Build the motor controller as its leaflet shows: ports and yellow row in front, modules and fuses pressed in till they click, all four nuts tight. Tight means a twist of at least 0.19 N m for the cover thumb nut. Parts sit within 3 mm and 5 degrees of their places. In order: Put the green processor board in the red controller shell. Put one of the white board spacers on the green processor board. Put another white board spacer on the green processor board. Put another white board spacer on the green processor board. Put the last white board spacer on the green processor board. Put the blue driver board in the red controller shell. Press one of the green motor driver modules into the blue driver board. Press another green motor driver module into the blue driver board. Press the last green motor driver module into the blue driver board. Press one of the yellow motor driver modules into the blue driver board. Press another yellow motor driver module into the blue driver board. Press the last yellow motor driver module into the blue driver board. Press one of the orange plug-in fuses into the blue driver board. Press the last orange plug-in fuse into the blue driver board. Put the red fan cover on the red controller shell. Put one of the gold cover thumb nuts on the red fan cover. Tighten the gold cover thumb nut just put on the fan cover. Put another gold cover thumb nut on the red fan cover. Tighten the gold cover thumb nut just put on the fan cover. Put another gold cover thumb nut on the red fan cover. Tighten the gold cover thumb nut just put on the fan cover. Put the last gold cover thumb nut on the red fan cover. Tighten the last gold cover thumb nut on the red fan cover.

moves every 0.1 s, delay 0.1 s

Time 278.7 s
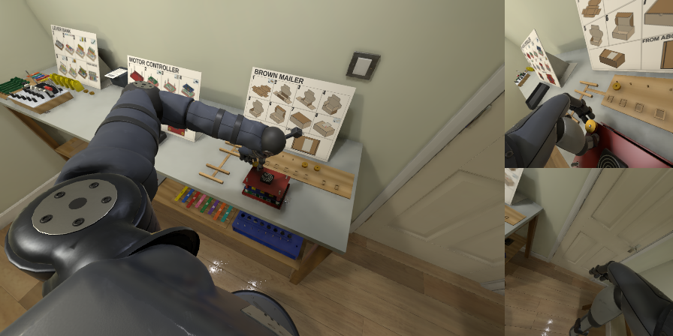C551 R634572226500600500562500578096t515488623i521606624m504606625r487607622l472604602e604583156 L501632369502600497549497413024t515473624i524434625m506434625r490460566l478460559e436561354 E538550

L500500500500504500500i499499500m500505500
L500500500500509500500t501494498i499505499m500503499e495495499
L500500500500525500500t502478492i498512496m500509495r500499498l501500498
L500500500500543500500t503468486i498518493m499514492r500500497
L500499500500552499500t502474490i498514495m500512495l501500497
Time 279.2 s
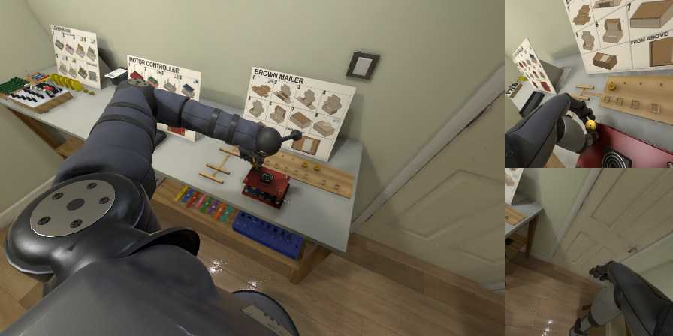C551 R634572226500600500562500578096t515488623i521606624m504606625r487607622l472604602e604583156 L501632369501600497532497405018t515470624i524436625m506437625r490460566l479460559e432559353 E538550

L500499500500553499500t502473489i498514495m500512495r500500497e457488481
L500499500500552500500t503470487i497516495m500514494r500500497l500500498
L500499500500551500500t504465483i496518493m500516492l500500498
L500499500500545499500r500500497l500500498
L500499500500538499500t503468484l500499498e487493492
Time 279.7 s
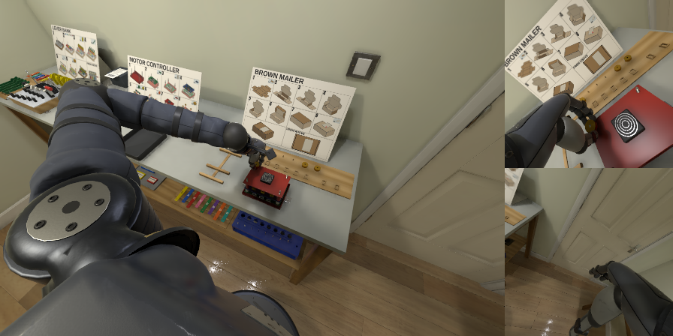C551 R634572226500600500562500578096t515488623i521606624m504606625r487607622l472604602e604583156 L501632369497600497442496419015t516468624i524438625m505438625r490460561l479460555e412555344 E538550

L500499500500534499500t502470486i497517493m499515493r500499497l500499498
L500499500500533499500t502471487i498516494m499514493l500499498
L500499500500532500500t502472488m499513494r500499498l500499498
L500499501500531500500
L501499501500531500500t501473489i497514495r499499499l500499499
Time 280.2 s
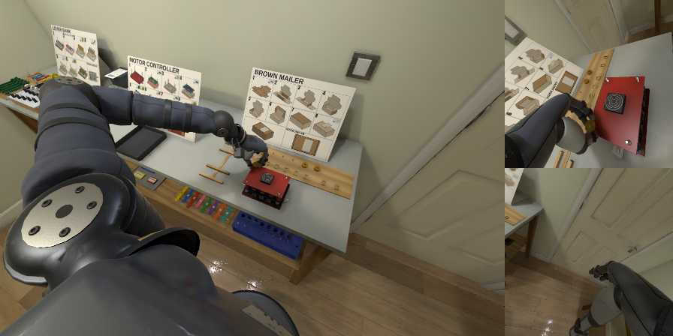C551 R634573226500600500562500578096t515488623i521606624m504606625r487607622l472604602e604584156 L501633369497600499405497470015t516468623i525438625m505438624r490459557l478459552e409553342 E538550

L501499501500533500500e512499509
L501499501500534500500r499499499
L501499501500537500500
L501499500500544500500e527504515
L501499500500551500500t500474489m501511495r500499499
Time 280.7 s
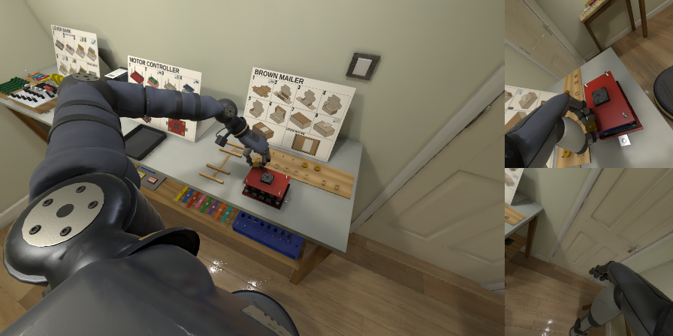C551 R634572226500600500562500578096t515488623i521606624m504606625r487607622l472604602e604583156 L501632369497600501405497530015t516468624i525437625m505438624r490458556l478458551e415553346 E538550

L501499500500554500500
L501499500500554500500e545502517
L501499500500554501500
L501499500500555501500
L501499499500555501500e541501508
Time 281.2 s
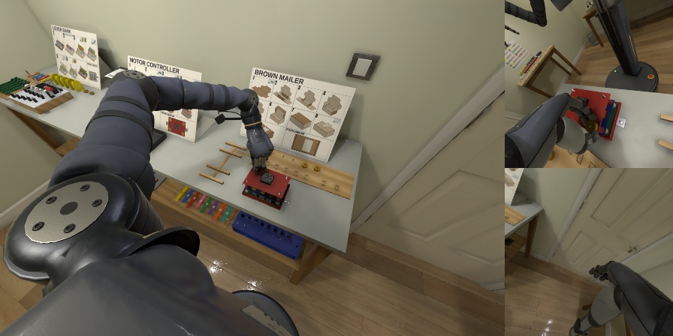C551 R634573226500600500562500578096t515488623i521606624m504606625r487607622l472604602e604584156 L501633369500600503469497595015t516468624i525437625m506437625r490457556l478458551e436556354 E538550

L501499499500554501500
L501499499501554501500e533495504
L500499499501555501500
L500499499501555501500e520490501
L500499499501549501500
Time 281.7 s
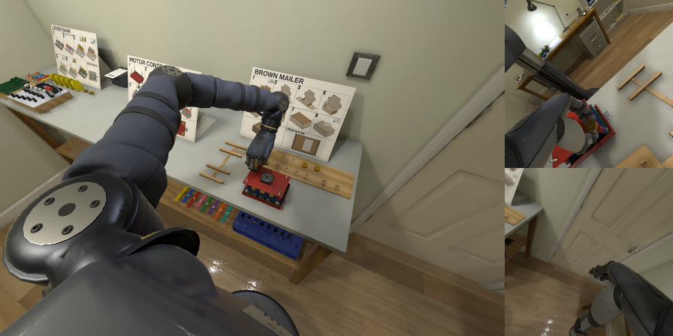C551 R634572226500600500562500578096t515488623i521606624m504606625r487607622l472604602e604583156 L501632369503600502562497578015t516468624i525437625m506437625r490457556l478458551e453554357 E538550

L501499500501530501500
L500499500501512501500
Lt500473489i497515494m499513494
hold
hold
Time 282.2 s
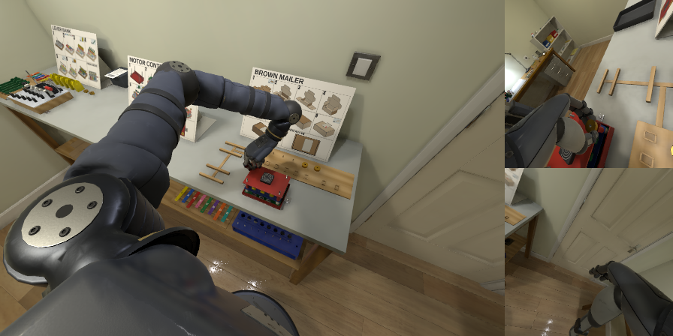C551 R634572226500600500562500578096t515488623i521606624m504606625r487607622l472604602e604583156 L501633369503600501591497542015t515468623i525437625m506437625r490457556l478458551e457552357 E538550

Lt501474489i496514495
L500499499500499500500t500487496i498507498m500506498
L500499499500497500500t501500500i501500500m501500500
L500499499500495500500t500501500i501499500m500498500
L500499499500491500500t500502500i500497500m500497500
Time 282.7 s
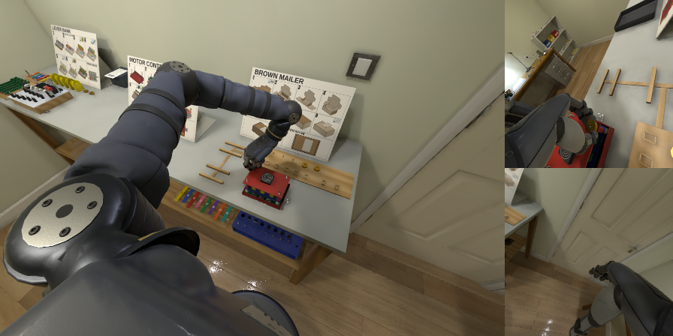C551 R634572226500600500562500578096t515488623i521606624m504606625r487607622l472604602e604583156 L501633369503600501590497544017t515469624i525437625m505437625r490457556l478458551e457552357 E538550

L500499500500474500500t500503500i499496500m500497500
L499500500500457500500t500505500i499495500m500495500r500501502l500501502e490506500
L498500501500448500500t500505500i499496500m500497500r500501503l500501503
L499500501500447500500i499498500r500502507l501502506e476504498
L499500500500447500500m501500500r500500505l500501503
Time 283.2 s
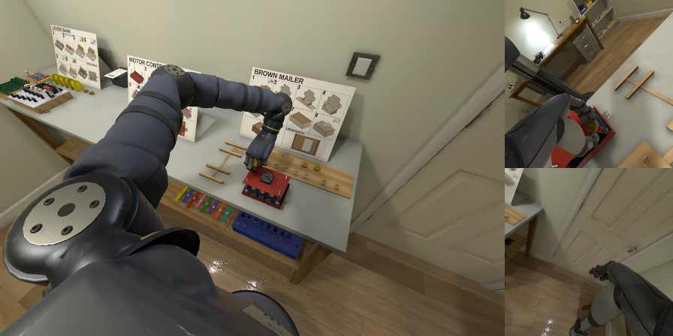C551 R634572226500600500562500578096t515488623i521606624m504606625r487607622l472604602e604583156 L501632369501600503553497585028t515474624i525431625m506431625r490458557l478459553e452554357 E538550

L499500500500446500500r500501503l501502504e465501495
L499500500500446499500r500500502l501501503
L499499500500447499500r500500502
L499500500500447499500r500500502e456497487
L499500500500446499500r500500502l500500501
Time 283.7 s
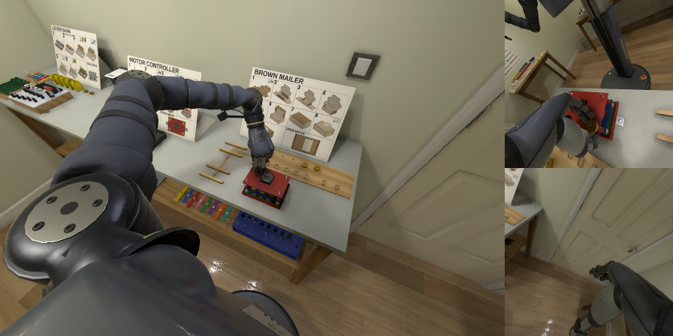C551 R634572226500600500562500578096t515488623i521606624m504606625r487607622l472604602e604583156 L501632369498600503459497591030t515476624i524430625m507431625r490459563l479461558e433556354 E538550

L499500499500446499500
L499499499500448499500r500500502e463494482
L499499499501455500500
L500499499501462500500
L500500499500466499500
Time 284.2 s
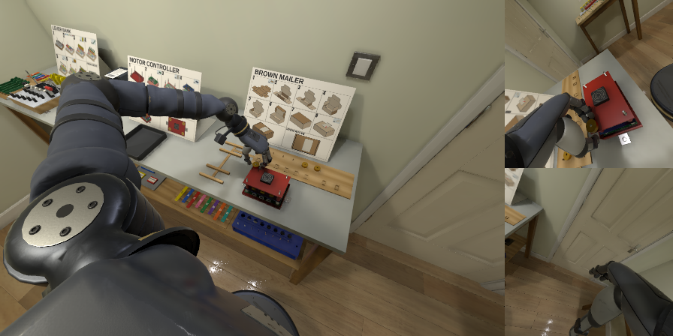C551 R634572226500600500562500578096t515488623i521606624m504606625r487607622l472604602e604583156 L501632369496600500402496520030t515476624i524430625m507431625r490459566l479461559e414553345 E538550

L500500499500468499500
L500500499500469500500
Re500500499 L501500499500469500500e494505496
L500500499500469500500
L500500500500467500500
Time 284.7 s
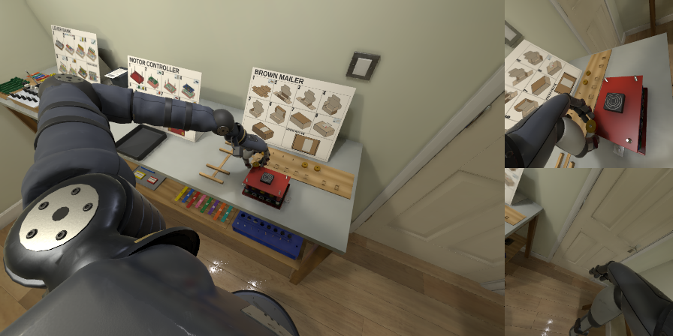C551 R634572226500600500562500578096t515488623i521606624m504606625r487607622l472604602e604583156 L501632369497600498407497462030t515476624i524430625m507431625r490459566l479461559e408552342 E538550

L501499501501464500500
L501499501501461500500
L501500500500455500500
L501500500500449500500e534504520
L501501500500446500500
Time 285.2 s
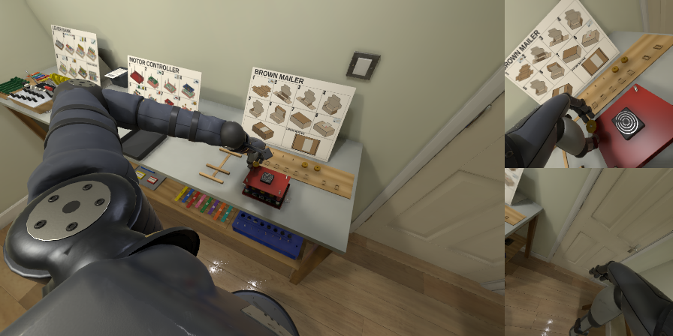C551 R634572226500600500562500578096t515488623i521606624m504606625r487607622l472604602e604583156 L501632369499600497453497412030t515476624i524430625m507431625r490459566l479461559e413556344 E538550

L501500501501446501500
L500501500500446501500
L500500499500454501500e540507513
L500501499499474501500
hold
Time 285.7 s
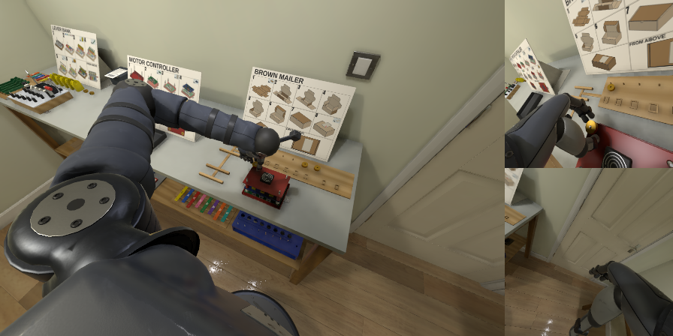C551 R634572226500600500562500578096t515488623i521606624m504606625r487607622l472604602e604583156 L501632369502600498543497410030t515476624i524430625m507431625r490459566l479461559e434559354 E538550

L499500500
hold
hold
Lt500499500i500502500m500502500
L500500500500501500500t500491500i500505500m500504500
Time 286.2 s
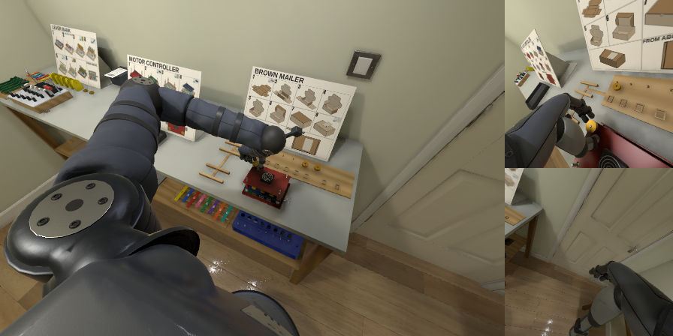C551 R634572226500600500562500578096t515488623i521606624m504606625r487607622l472604602e604582156 L501631369502600498550497413030t515476624i524430625m507431625r490459566l479461559e436559354 E538550

L500500500500502500500m500504500
L499500500500502500500t500497500i500505500m500504500
L499500500500504500500t500503500i500505500m500504500
L500500500500508500500t501494498i499503499m500503499r500500499
L500500500500525500500t502477493i498510497m499509496r500500497l500500498
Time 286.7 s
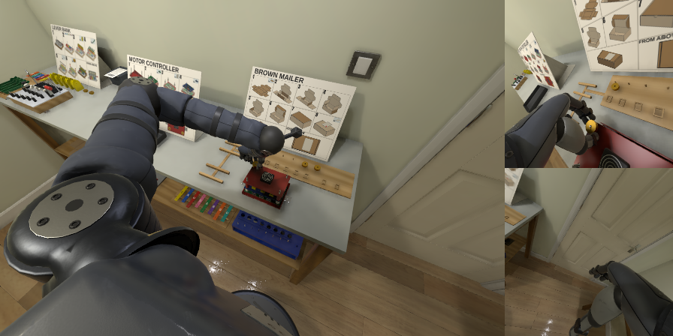C551 R634572226500600500562500578096t515488623i521606624m504606625r487607622l472604602e604582156 L501631369502600497545497411021t515472624i524436626m507436625r490459566l479461559e435559354 E538550

L500500499500543500500t504464484i497517493m499515492l501500497
L499499500500552500500t505462481i497519492m499517491r500500497e456491483
L499499501500553500500t504463482i497520492m499518491r500500497l501499497
L500499501500553499500r500500497
L500498501500551499500r500500497l500500498e466491481
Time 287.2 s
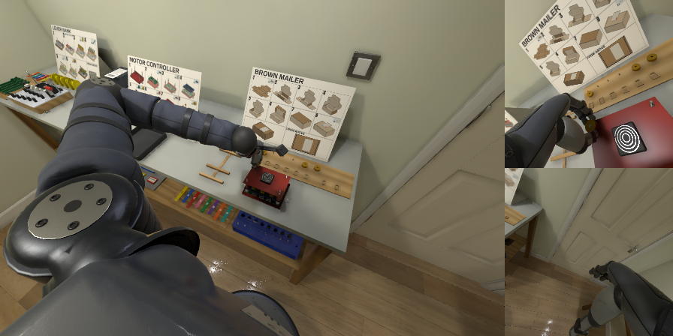C551 R634572226500600500562500578096t515488623i521606624m504606625r487607622l472604602e604583156 L501632369498600497467496406015t516467623i524437625m505437624r490459562l479460556e419557348 E538550

L500498501500545499500t503465483r500500497l500500498
L500499501500538499500t503467484i496518493m501516493l500500498e487492492
L500499501500534499500t502469486i496516494m501515494r500499497l500499498
L500499501500532499500t502470487m501514494l500499498
L500499501500531499500t501471488i497515495
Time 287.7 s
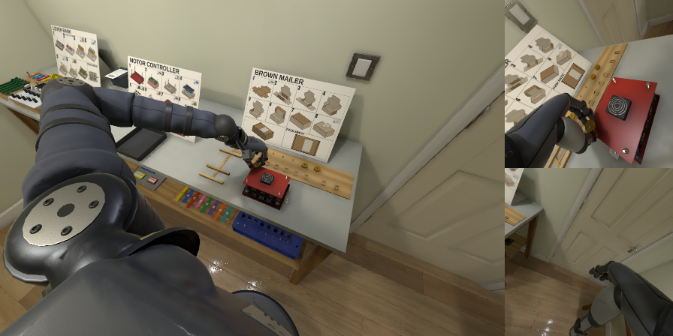C551 R634573226500600500562500578096t515488623i521606624m504606625r487607622l472604602e604584156 L501633369497600498411496454015t516467624i524437625m505437624r490459558l479460553e409553342 E538550

L500499501500530500500t501472488m501514494r500499499l500499499
L500499501501531500500t501473489m501513494l500499499
L500499501500533500500t500474489i497514494r500499499
L501499501500536500500t500475490i497514495m500512495r499499499
L501499501500540500500t500476490i497513495
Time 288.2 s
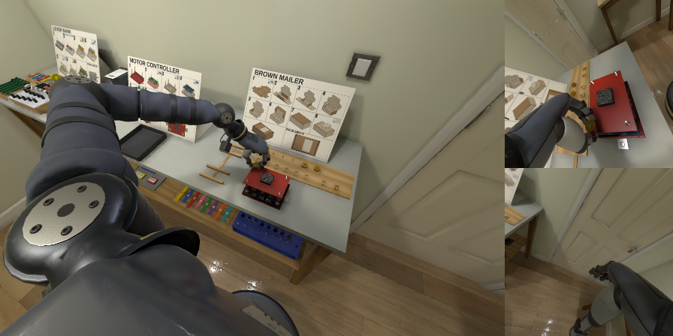C551 R634573226500600500562500578096t515488623i521606624m504606625r487607622l472604602e603584156 L501633369497600500401497510015t516467624i524437625m506437625r490458556l478458551e411553343 E538550

L501499501500546500500t500474489i497514495
L501500501500551500500
L501500500500554500500t500472488i497515494m500514493e541506518
L501499500500554500500
L501499500500554501500e546502515
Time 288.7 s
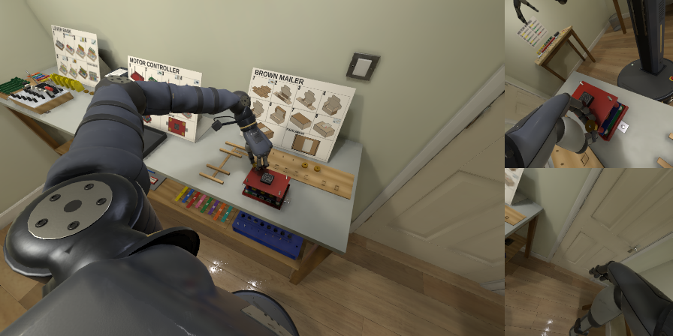C551 R634573226500600500562500578096t515488623i521606624m504606625r487607622l472604602e604583156 L501633369499600503444497583015t515467624i524437625m505437625r489457556l478458551e426557351 E538550

L501499500500555501500t500471487i497516494m500515493
L501499499500555501500t501470486e543498509
L501499499500554502500i497517494
L501499499501554502500
L501499499501555501500e525494502
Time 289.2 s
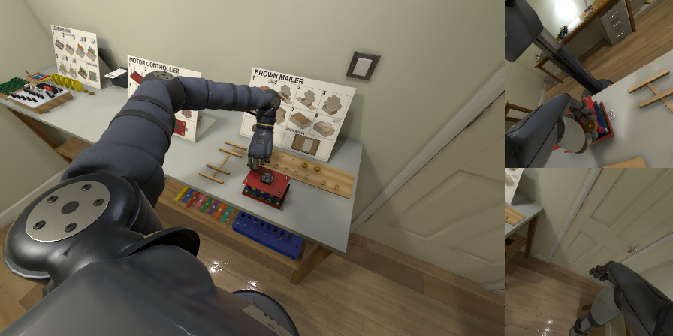C551 R634572226500600500562500578096t515488623i521606624m504606625r487607622l472604602e604583156 L501633369502600502538497592015t515467624i524437625m505437625r489457556l478458551e447557356 E538550

L500499499501555501500
L500499499500548501500
L500499499500528501500t500471487i497516494
hold
L500499499501502501500
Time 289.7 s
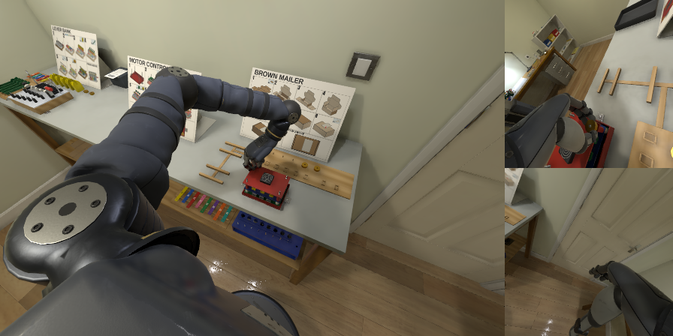C551 R634573226500600500562500578096t515488623i521606624m504606625r487607622l472604602e603584156 L501633369503600500590497543015t515467624i524437625m505437625r489457556l478458551e455555357 E538550

hold
L500499499501500501500t500481493i498510497m500510496
L500498499501498501500t500495499i500502499m500502499
L500498498501497500500t500501500i500499500m500499500
L500499498501495500500t500502500i500498500m500498500
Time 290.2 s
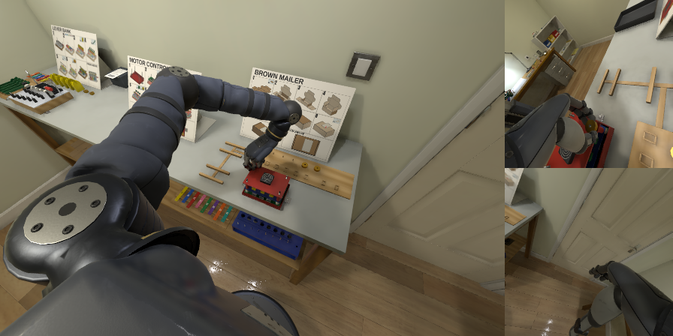C551 R634573226500600500562500578096t515488623i521606624m504606625r487607622l472604602e604583156 L501633369503600501590497543017t514468624i525436625m505436625r489457556l478458551e456555357 E538550

L500499499500488501500t500503500i499497500m500497500
L500499500500470501500t500506500i499496500m500495500r500500501l500500501e497503500
L499500500500455500500t500506500i499495500m500497500r500500503l500502504
L498500501500448500500t500504500i500497500m501498500r500501503l500501503e481504499
L498500501500446500500i500499500r500502507l501502505
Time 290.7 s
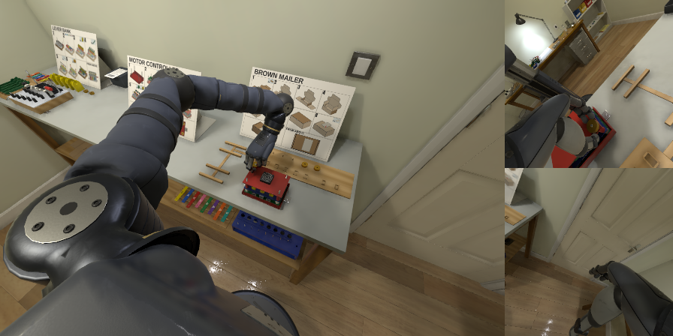C551 R634572226500600500562500578096t515488623i521606624m504606625r487607622l472604602e603583156 L501632369502600502558497581029t515475624i524430625m505431625r490458558l478459553e453556357 E538550

L499500501500446500500l501500503
L499500500500447500500r500500504l500500503e464501494
L499500499500447500500r500500502l500500502
L499500500500446500500r500500502
L498500500500446500500l501500501e454496485
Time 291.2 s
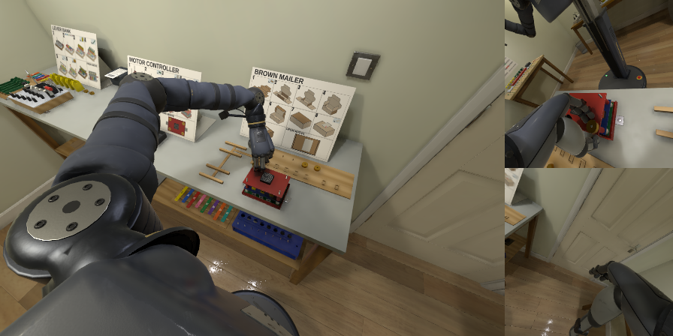C551 R634572226500600500562500578096t515488623i521606624m504606625r487607622l472604602e604583156 L501632369499600503465497593030t514476624i524430625m506431625r490459564l478460558e437557355 E538550

L498500500500446499500l501500501
L499500499501447499500
L500500498500449500500
L500499498500456499500l500501501e473493485
L500499499501463499500
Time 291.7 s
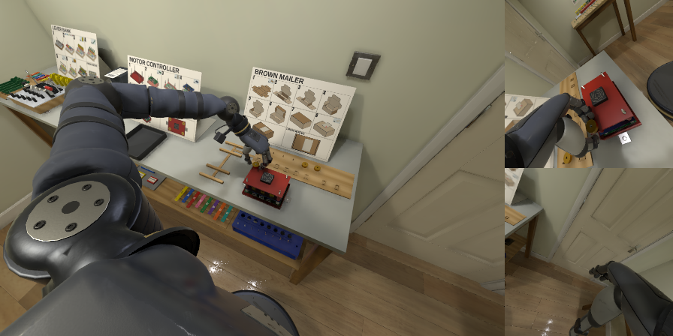C551 R634572226500600500562500578096t515488623i521606624m504606625r487607622l472604602e604583156 L501632369496600500403497524030t514476624i524430625m506431625r490459566l479460559e416555346 E538550

L500500500501467500500
L500500499500468500500
L500499499500469500500
L500500499500469500500
L500500499500468500500
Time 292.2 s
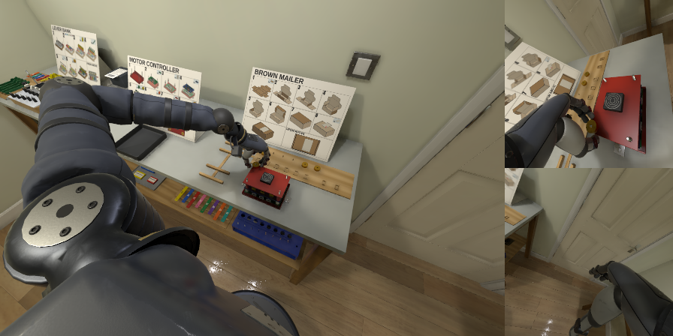C551 R634572226500600500562500578096t515488623i521606624m504606625r487607622l472604602e604583156 L501632369497600499406497465030t514476624i524430625m506431625r490459566l478461560e408553341 E538550

L500500499500466500500
L501499500500465500500
L501500501501460500500
L501500501501453500500
L501500500500448500500e536507520
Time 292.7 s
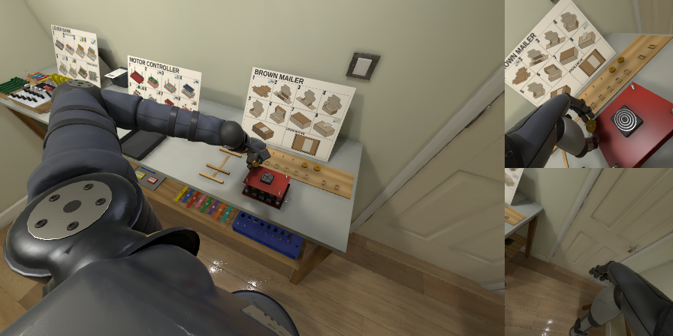C551 R634572226500600500562500578096t515488623i521606624m504606625r487607622l472604602e604583156 L501632369498600497448497415030t514476624i524430625m506431625r490459566l478461560e411555343 E538550

L501500500500446500500
L501500501500446500500e547507520
L500501500500446501500
L500500499500458501500
L500501498499479501500
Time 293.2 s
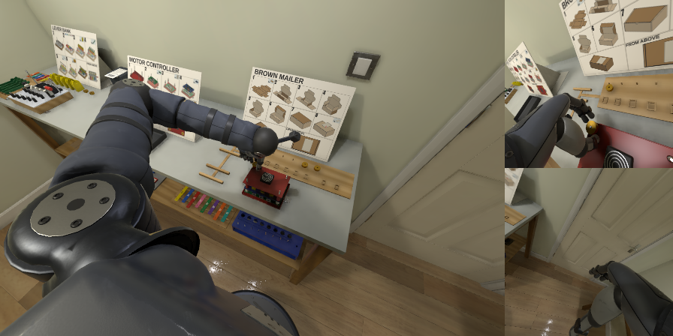C551 R634572226500600500562500578096t515488623i521606624m504606625r487607622l472604602e604583156 L501632369502600498540497409030t514476624i524430625m506431625r490459566l478461560e431559353 E538550

L500500499499494501500
L499500500
hold
Lt501493500i500505500m500504500
Lt501491500
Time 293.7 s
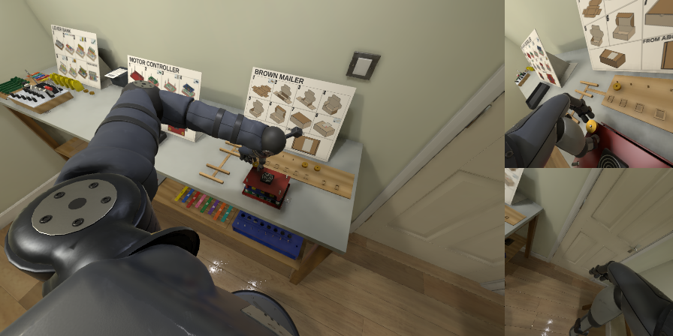C551 R634572226500600500562500578096t515488623i521606624m504606625r487607622l472604602e604583156 L501632369502600497550497413030t514476624i524430625m506431625r490459566l478461560e436561354 E538550

L500500500500501500500t500496500i500505500m500504500
L500500500500502500500t500497500i500505500m500504500
L500500500500504500500t500501500i500501500m500501500
L500500499500505500500t501485496i499507498m500506498r500500499l501499499
L500500499500516500500t503470488i498514495m499513494r500500497l501500497
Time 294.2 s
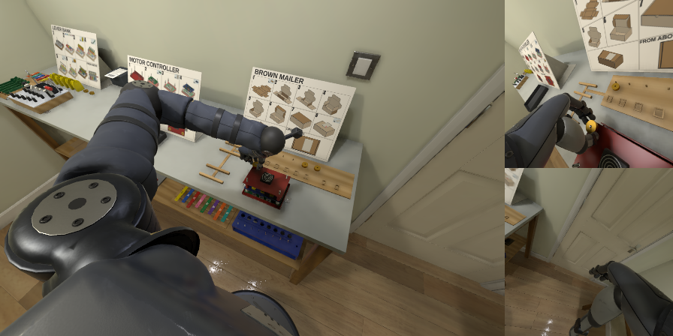C551 R634572226500600500562500578096t515488623i521606624m504606625r487607622l472604602e604583156 L501632369501600497546497411020t515471624i524435626m506435625r490459566l478461560e435561354 E538550

L500500500500535500500t505461481i497520492m499518491e472491492
L499499501500548500500r500500497l501500497
L499499501500553499500i496520492m500518491r500500497l501499497
L500499501500553499500
L500499501500552499500t504464482i496519493m500518492r500500497l500500498e463490480
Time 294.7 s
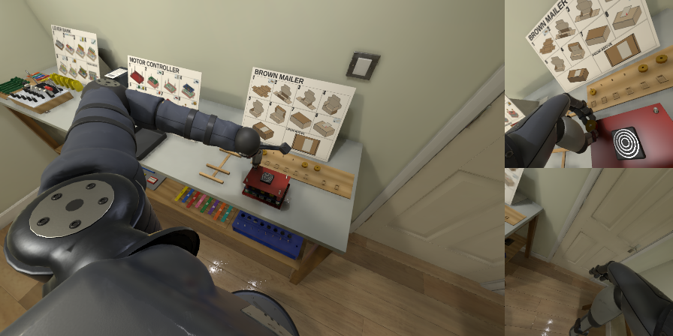C551 R634572226500600500562500578096t515488623i521606624m504606625r487607622l472604602e604583156 L501632369499600497476496403015t516467624i524437625m506437624r490460561l479460555e421558349 E538550

L500499501500549499500t503466483i497518493m499517493r500499497l500500498
L500499501500542499500t503467484m499516493l500500498
L500499500500536499500t502469486i497516494m499515494r500499497l500499498e491493495
L500499501500533500500t502472488i497515495m501513494
L501499501500532500500t501473488i497514495r500499498l500499499
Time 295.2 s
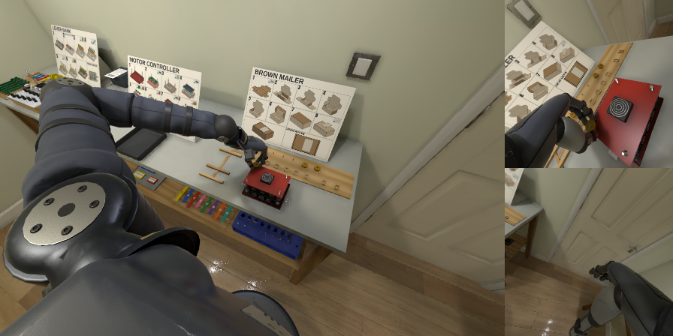C551 R634572226500600500562500578096t515488623i521606624m504606625r487607622l472604602e604583156 L501632369497600498414496449015t516467624i524437625m505437625r490459558l479460552e408554341 E538550

L501499501501531500500t501474489m501512495l500499499
L501499500501531499500r500499499
L501499500500532500500t501474489r500499499e510499508
L501500501500534500500t501474490i497513496
L501499500500535500500
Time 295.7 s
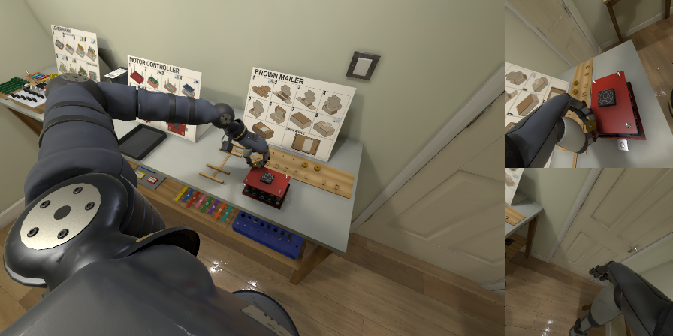C551 R634572226500600500562500578096t515488623i521606624m504606625r487607622l472604602e604583156 L501632369497600500400497504016t516467624i524437625m506437625r490457556l478459551e411552343 E538550

L501499500499540500500
L501500500499548500500e532504517
L501500500500553500500
L501500500500554501500t500475490m499511495e544504518
L501500499500554501500
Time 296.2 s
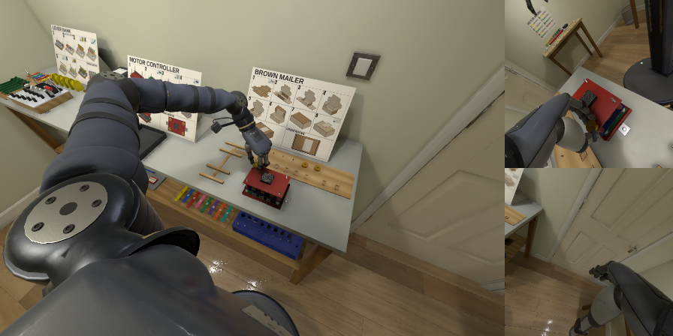C551 R634572226500600500562500578096t515488623i521606624m504606625r487607622l472604602e604583156 L501632369499600502435497576016t516467624i524436626m506437625r490457556l478459551e424555350 E538550

L501500499500555501500t499476490e546500513
L501500499500555501500t500475490i498514495
L501499499500555501500t500474489i498515495m501512495
L501499499500554501500t500473488e536498505
L501499499500554502500
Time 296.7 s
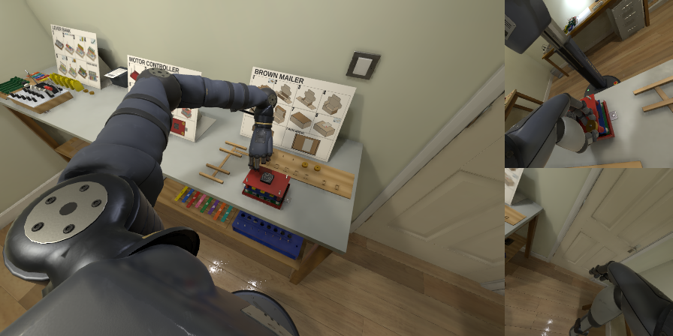C551 R634572226500600500562500578096t515488623i521606624m504606625r487607622l472604602e604583156 L501632369502600502527497596015t516467624i525437625m506437625r490457556l478459551e446555356 E538550

L500499499501555502500e523493501
L500499499501555501500t500474489
L500499499501541501500
L500499499501519501500
Lt500475490
